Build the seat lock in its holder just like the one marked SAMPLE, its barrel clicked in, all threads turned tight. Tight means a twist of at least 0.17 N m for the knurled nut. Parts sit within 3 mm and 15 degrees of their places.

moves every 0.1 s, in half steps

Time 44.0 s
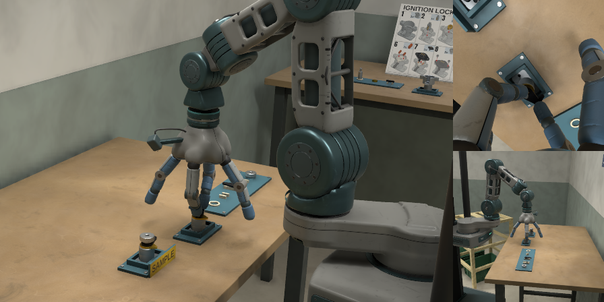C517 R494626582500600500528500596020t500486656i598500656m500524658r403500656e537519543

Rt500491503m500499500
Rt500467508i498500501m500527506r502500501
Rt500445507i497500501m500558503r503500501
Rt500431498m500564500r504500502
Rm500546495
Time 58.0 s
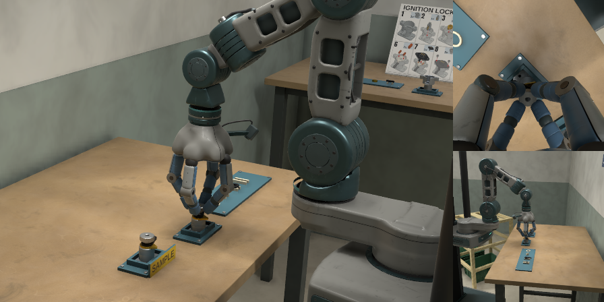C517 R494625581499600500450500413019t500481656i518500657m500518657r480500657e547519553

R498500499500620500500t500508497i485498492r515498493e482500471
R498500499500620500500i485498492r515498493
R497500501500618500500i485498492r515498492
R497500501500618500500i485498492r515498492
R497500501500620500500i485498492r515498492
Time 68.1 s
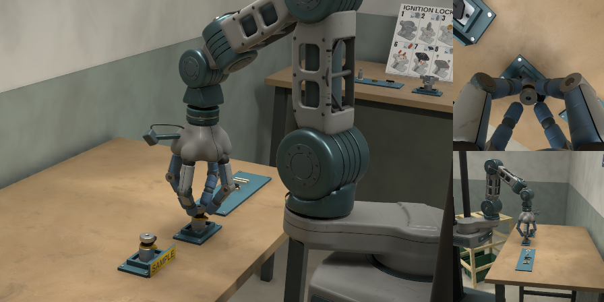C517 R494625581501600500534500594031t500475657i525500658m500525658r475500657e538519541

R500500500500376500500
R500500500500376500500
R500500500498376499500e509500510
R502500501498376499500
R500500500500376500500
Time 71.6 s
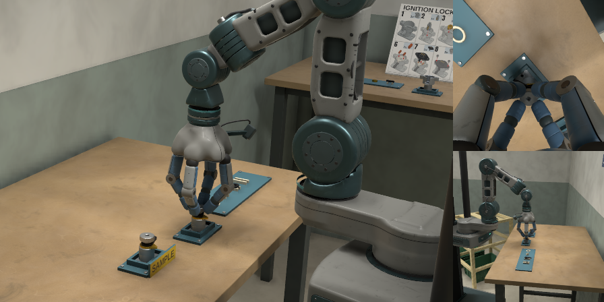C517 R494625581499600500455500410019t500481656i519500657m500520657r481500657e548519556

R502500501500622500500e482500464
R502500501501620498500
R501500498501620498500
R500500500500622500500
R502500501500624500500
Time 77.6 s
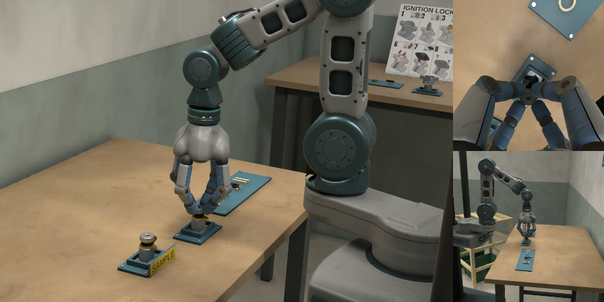C517 R494625581500600499582500443019t500481657i518500657m500519657r480500657e551519563

R500500500500600500500
R500500500500622500500
R500500500500624500500
R500500500500624500500
R500500500500624500500
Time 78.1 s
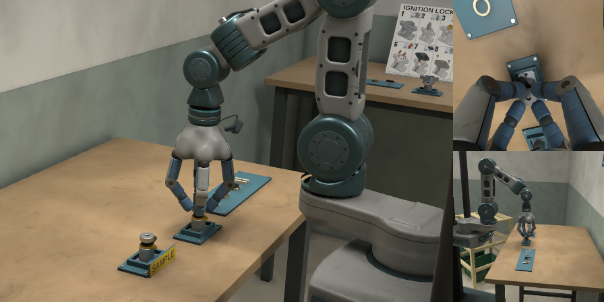C517 R494625581499600500496500400019t500482657i518500657m500520657r480500657e550519559

R500500500500624500500
R500500500500624500500
R500500500500622500500e482500466
R500500500498620499500
R501500498498620499500
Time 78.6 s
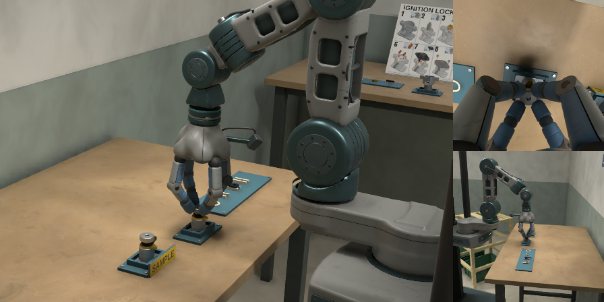C517 R494625581499600500414499449019t500481657i518500657m500520657r480500657e546519552

R500500500500622500500
R500500500501624498500
R500500500500624500500
R500500500500624500500
R500500500500624500500
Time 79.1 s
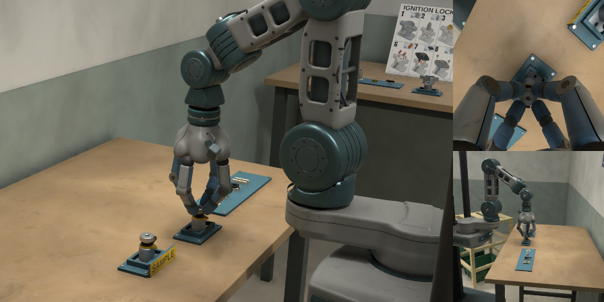C517 R494625581500600500422500562019t500482657i518500657m500520657r480500657e542519546

R498500499500624500500
R500500500500624500500
R500500500500624500500
R500500500500624500500
R500500500500624500500t500509496i487501494m499484492r514501493
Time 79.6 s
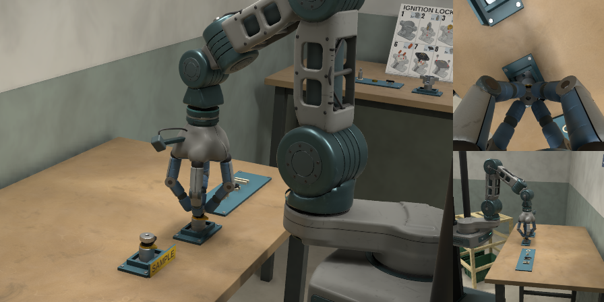C517 R494625581501600500522500598019t500482657i518500657m500520657r480500657e538519542

R499500502500624500500
R499500502500624500500
R500500500500624500500t500507497i489501495m499487494r511501495
R500500500502624501500t500503499i496500498m500495498r504500498
R500500500502618501500t500499500i501500500m500501500r499500500
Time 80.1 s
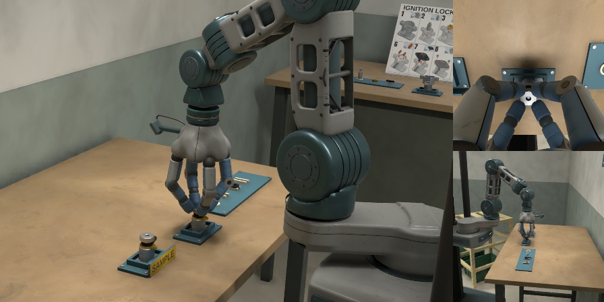C517 R494625581500600499597500523020t500481657i519500657m500520657r480500657e536520540

R500500500500578500500t500497500i503500500m500503500r497500500
R500500500500532500500t500496500i504500500m500504500r496500500
R500500500500506500500
R500500500r499500500
Rt500498500i502500500
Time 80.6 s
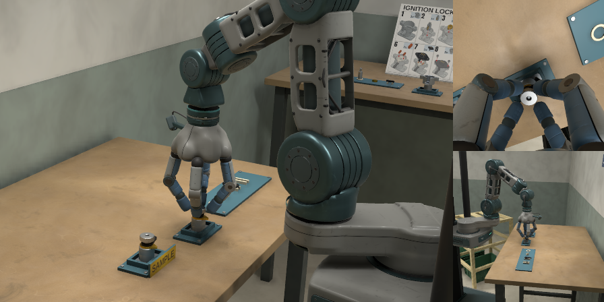C517 R494625581500600500599500488029t500477657i523500657m500524658r476500657e535520539

Ri502500500r500500501
R500500500500478500500
R500498500500432500500r499500500
R502498501500394500500
R502498501500378500500
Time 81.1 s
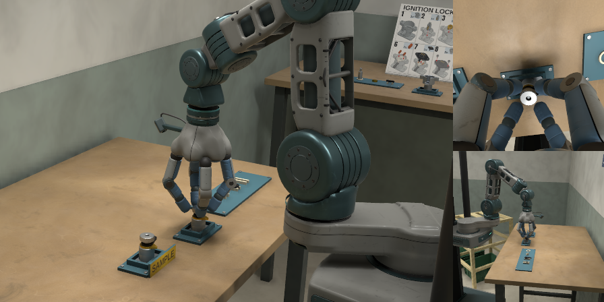C517 R494625581500600500595500530030t500475657i525500657m500525658r475500657e536520540

R500500500500376500500
R500500500500376500500
R500500500500376500500
R500500500500376500500
R500500500500376500500
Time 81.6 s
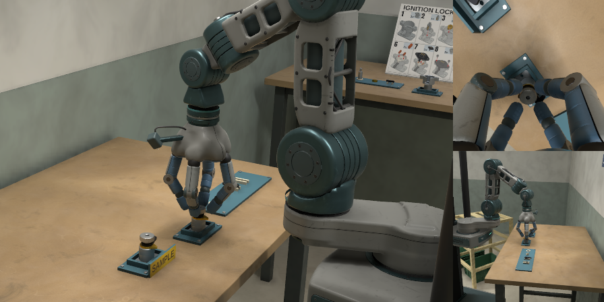C517 R494625581500600500526500597030t500475657i525500657m500525658r475500657e539519543

R500500500500376500500e509500510
R500500500500376500500
R501500498500376500500
R502500501501376498500
R502500501501376498500
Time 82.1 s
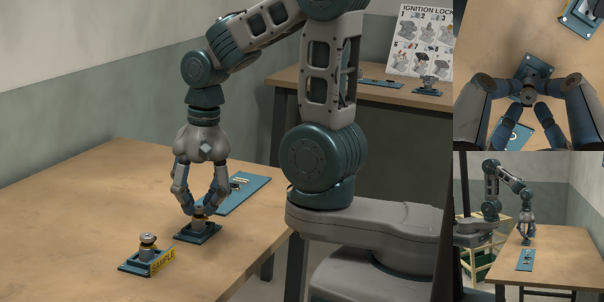C517 R494625581500600501418499557030t500475657i525500657m500525658r475500657e542519546

R500498500500376500500
R500500500498376499500
R500500500498376499500
R500500500500376500500
R500500500500376500500
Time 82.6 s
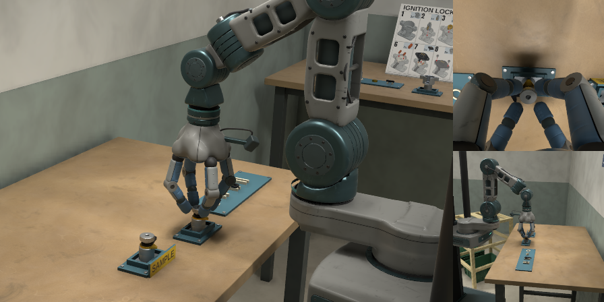C517 R494625581500600500413500451030t500475657i525500657m500525658r475500657e546519553

R500500500500376500500
R500500500500376500500
R500500500500378500500
R500500500500378500500e508500518
R499500502500376500500
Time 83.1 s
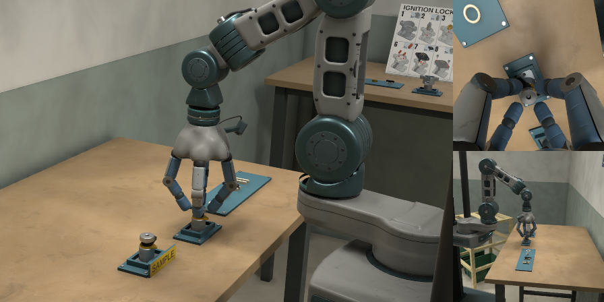C517 R494625581500600500505500400030t500475657i525500657m500525658r475500657e549519559

R500500500500376500500
R502500501500376500500
R500500500499398502500t500505500i495500500m500494500r504500500
R500500500499444502500
R500500500t500505500i495500500
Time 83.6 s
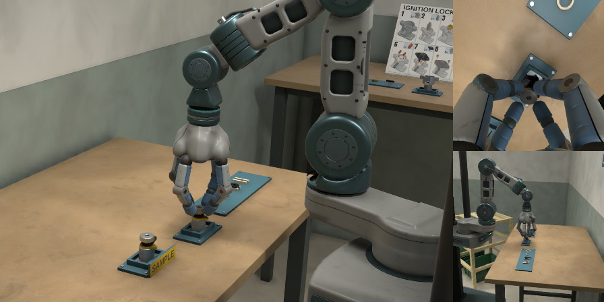C517 R494625581500600500582500443024t500479658i522500657m500521658r477500657e551519564

Rt500505500i495500500m500499499r504500500
Rt500500499i499500500r504500500
Rt500500499r502500500
Rt500509496i487500494m500485494r511500495
Rt500518492i475500486m500474487r523500487
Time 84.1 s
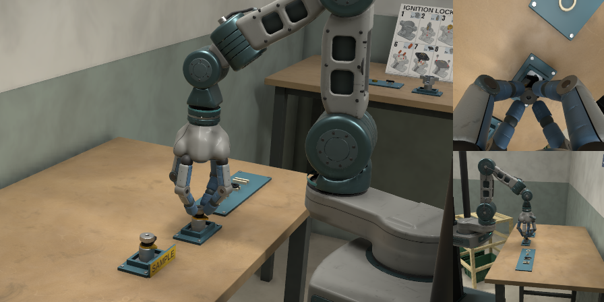C517 R494625581500600500582500443023t500480657i521500658m500521657r480500658e551519564

Rt500518492i474500485m500473486r524500486
Rt500518490i472500483m500472483r526500484
Rt500509495i483500490m500482490r515500491
Rt500510494i482500489m500481489r516500490
Rt500511493i481500488m500480487r517500489
Rt500512493i480500487m500479487r518500488
Ri479500487m500478486r519500488
R500508500500506500500t500513492i478500486m500477485r520500487
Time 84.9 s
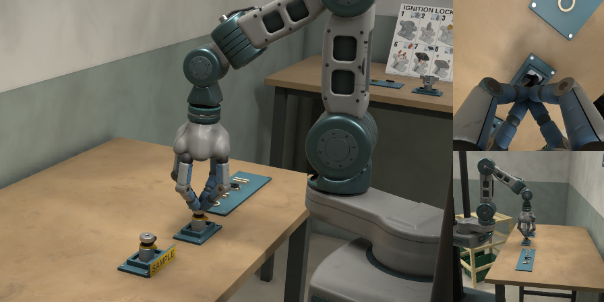C517 R494624581500600500582500443007t500488654i513500654m500513655r487500654e551519564

R500508500500546500500t500514492i477500485m500476484r521500486
R500508500500592500500t500514491i476500484m500475483r522500485
R500508500500618500500t500515490i475500483m500474482r523500484
R500508500500624500500t500516490i474500482m500473481r524500483
R500508500498626499500
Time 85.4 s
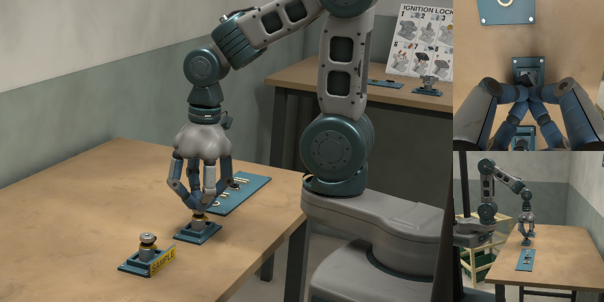C517 R494624581499600500521500402007t500488654i513500654m500513655r487500654e550519560

R500508500498626499500
R500508500500626500500
R500508500501626498500
R500508500501626498500
R500508500500626500500
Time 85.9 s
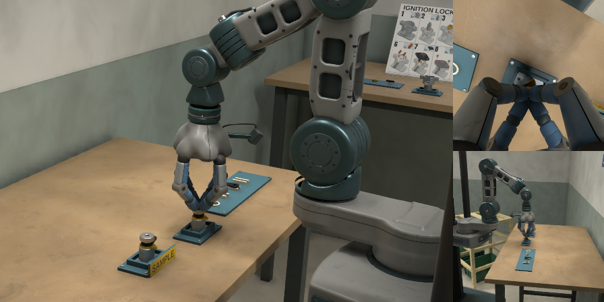C517 R494624581500600500422500438007t500488654i513500654m500513655r487500654e547519554

R500508500500628500500
R500508500500628500500
R500508500500626500500
R500508500500626500500
R500508500498626499500
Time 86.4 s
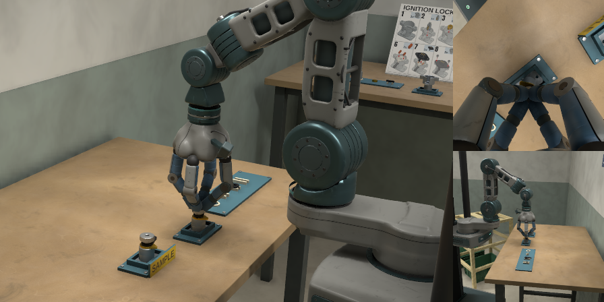C517 R494624581500600501410499544007t500488654i513500654m500513655r487500654e544519548

R500508500498624499500
R500508500500602500500
R500508500500578500500
R500508500500564500500
R500508500500560500500
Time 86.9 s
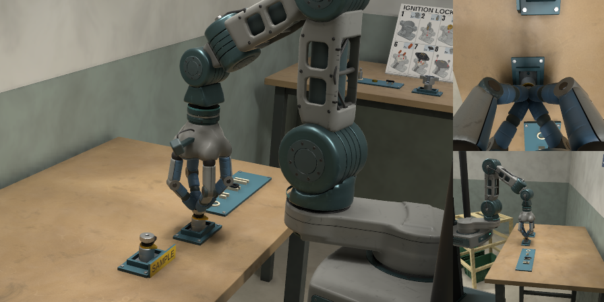C517 R494624581500600500472500596007t500488654i513500654m500513655r487500654e541519544

R500508500500560500500
R500508500500560500500
R500508500500560500500
R500508500500562500500
R500508500498562499500
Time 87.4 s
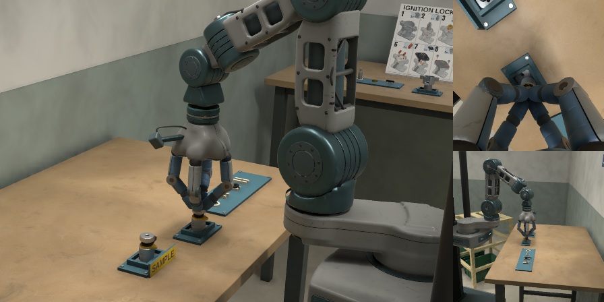C517 R494624581500600501519499598007t500488654i513500654m500513655r487500654e539519542

R500508500498560499500
R500508500500560500500
R500508500500558500500
R500508500500538500500
R500508500500516500500
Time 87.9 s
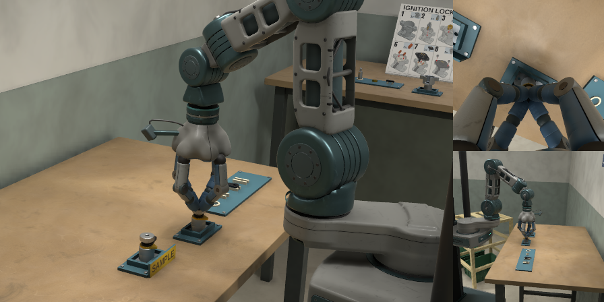C517 R494624581501600500566500575007t500488654i513500654m500513655r487500654e538519541

hold
hold
R500508500500526500500
R501508503500552500500
R501508503500564500500
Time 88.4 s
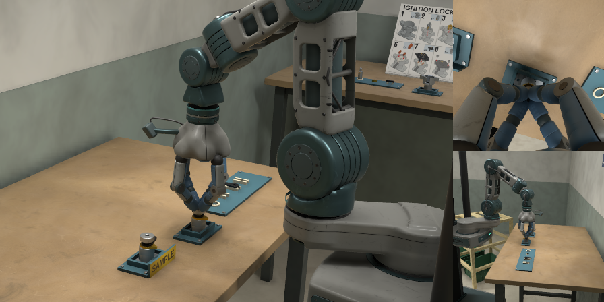C517 R494625581501600500576499566007t500488654i513500654m500513655r487500654e537519541

R502508501500566500500
R502508501500566500500
R502508501500566500500
R502508501500566500500
R502508501500566500500
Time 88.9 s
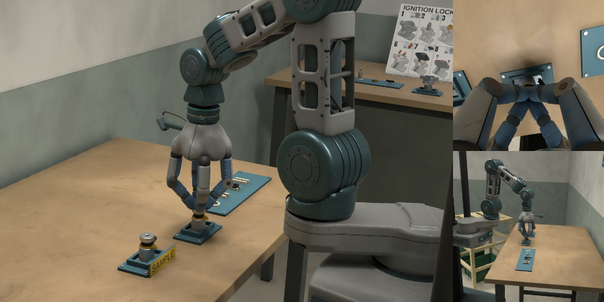C517 R494625581500600500599500514007t500488654i513500654m500513655r487500654e536520539

R502508501500566500500
R500508500500562500500
R500508500500540500500
hold
hold
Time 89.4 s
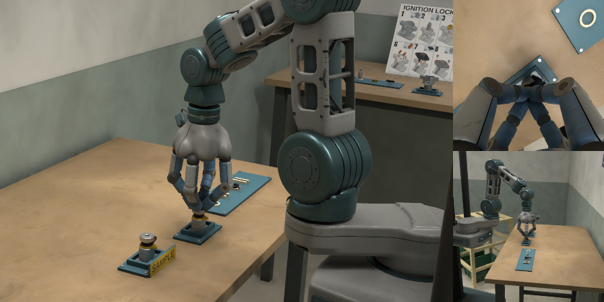C517 R494625581500600500595500469007t500488654i513500654m500513655r487500654e536520538

hold
R500500500500500500500
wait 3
Rt500515491i475500483m500474482r523500484
Rt500506496i486500491m500486491r513500492
Rt500494501i503500500m500503500r497500501
Rt500488503i512500503m500512503r488500504
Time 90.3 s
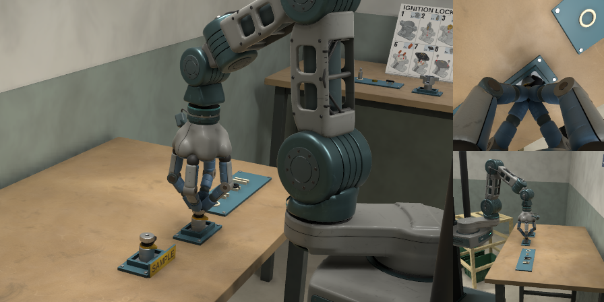C517 R494625581500600500595500469007t500487654i513500654m500513654r487500654e536520538

Rt500486504i514500504m500514504r486500504
Rt500491502r485500504
Rt500497501i505500501m500505501r494500501
Ri501500500m500501500r499500500
hold
Rr502500500
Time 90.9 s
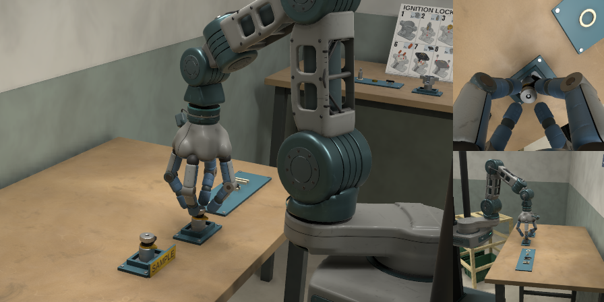C517 R494625581500600500595500469032t500475658i525500658m500526658r474500658e536520538

Rm500499500
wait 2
R500502500500452500500
R500504500500402500500
R500504500500378500500
R500502500500376500500
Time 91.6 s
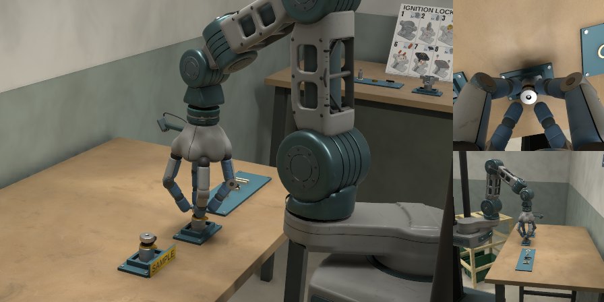C517 R494625581500600500599500512032t500475658i525500658m500525658r475500658e536520540

R500500500500376500500
R499500502500376500500
R500500500500376500500
R500500500500376500500
R500500500500376500500
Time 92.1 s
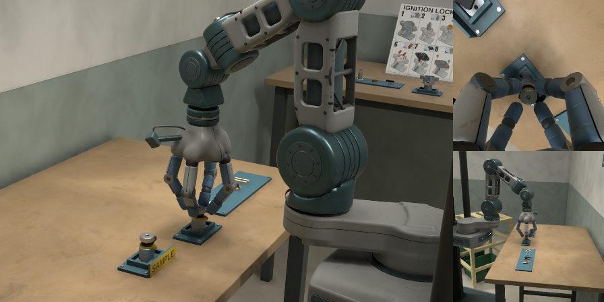C517 R494625581500600500533500594032t500475658i525500658m500525658r475500658e539519543

R502500501500376500500
R502500501500376500500
R500500500498384499500t500506500i495500500m500494500r506500500
R500500500498426499500
R500500500500470500500t500506500i495500500m500494500r506500500
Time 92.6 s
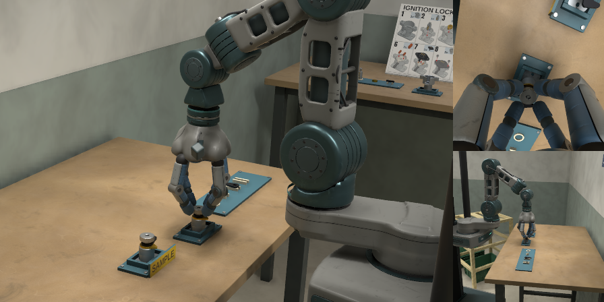C517 R494625581500600500431500572024t500479658i522500658m500521658r478500658e542519547

Rt500506500i495500500m500494500r506500500
Rt500501500i495500500m500499500r501500500
Rt500502499i499500500m500497499r503500499
Rt500511494i487500493m500484492r515500492
Rt500519490i475500485m500472484r527500484
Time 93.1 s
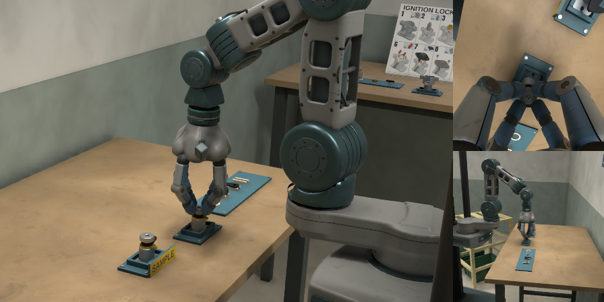C517 R494625581500600500429500571018t500482657i518500657m500519658r481500658e543519547

Rt500518490i475500485m500473484r527500484
Rt500515492i480500488m500476486r523500487
Rm500483489r517500489
Ri483500490m500482489r519500489
Rt500512493i482500489m500481488r520500488
Rt500513493i481500488m500479487r521500487
R500508500500514500500t500513492i480500487m500478486r522500486
R500508500500536500500
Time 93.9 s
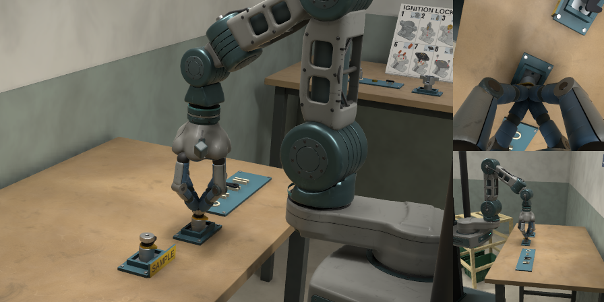C517 R494624581500600501430499571006t500487655i513500654m500512655r487500655e543519547

R500508500498554499500t500515491i478500485m500476484r524500484
R500508500498560499500
R500508500500562500500t500516491i476500484m500475483r526500483
R500508500500562500500t500517490i475500483m500474482r527500482
R500508500500562500500t500518489i474500482m500473480r527500481
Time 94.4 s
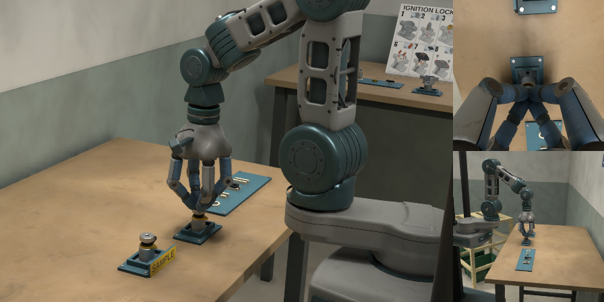C517 R494624581500600501470499595006t500487655i513500654m500512655r487500655e541519545

R500508500498562499500i474500481m500472480r528500480
R500508500500562500500
R500508500500562500500
R500508500500548500500
R500508500498526499500
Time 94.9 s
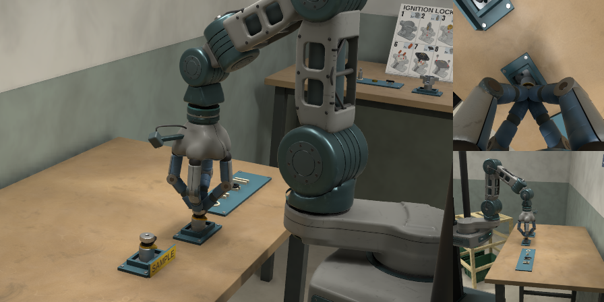C517 R494624581500600500522499598006t500487655i513500654m500512655r487500655e539519543

hold
hold
R500508500500488500500
R500508500500474500500
R500508500500466500500
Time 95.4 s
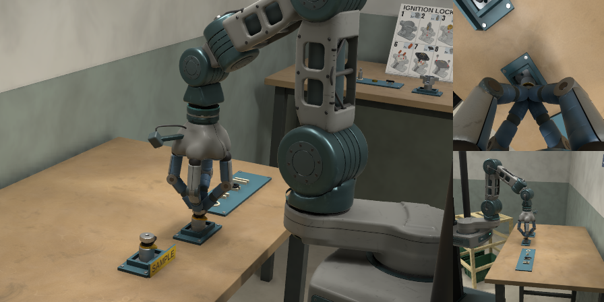C517 R494624581501600500519500598006t500487655i513500654m500512655r487500655e540519543

R500508500500468500500i474500482r528500481
R500508500500478500500t500511493i482500488m500481487r519500487
Rt500497499i500500498m500499497r501500497
Rt500488502i512500503m500513502r488500502
Rt500486503i515500504m500516503r485500503
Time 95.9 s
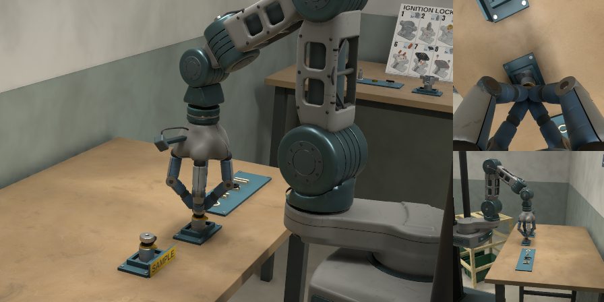C517 R494625581500600501504499600007t500486654i513500654m500512654r487500654e540519544

Rt500485504i517500505m500518504r483500505
Rt500494502i512500503m500509502r490500503
Rt500499501i503500501m500502501r497500501
R500496500t500495500i506500500m500505500r494500500
R500486500t500484500i515500500m500516500r484500500
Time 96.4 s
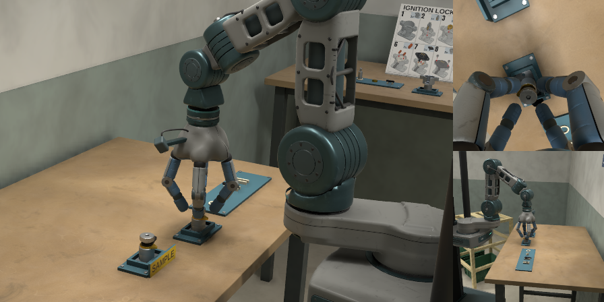C517 R494625581501600500504500600038t500471658i529500658m500529658r471500658e540519544

R500470500501500503500
R503454497513500516500
R506444496524500530500i505500499
R507454494524500530500
R503472497519500523500e552516437
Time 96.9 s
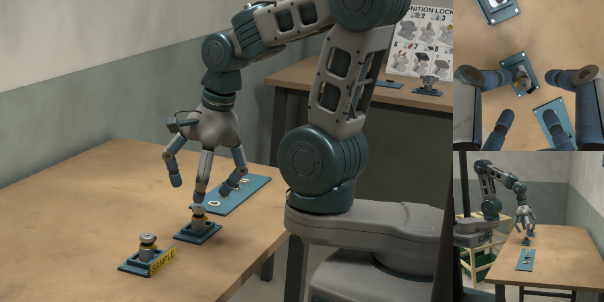C517 R494614581484598513505487599069t500456658i544500658m500544658r456500658e555521530

R501484498515500517500e531514441
R502484496515500517500e507510427
R504484495515500517500e486504414
R503486497515500517500e476498416
R508470497512502514500e487498427
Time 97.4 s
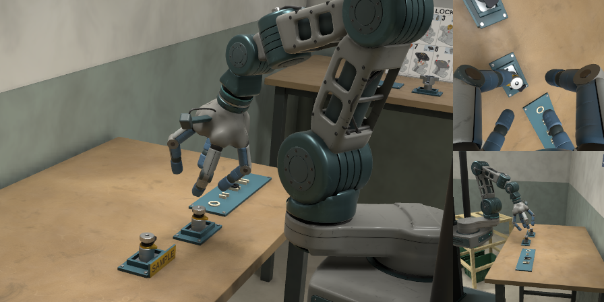C517 R494610580469592526507475597070t500456658i544500657m500544658r456500658e556523511

R514444493e498502438
R514436493502500501500e504504454
R509452493e505504474
R505474498
hold
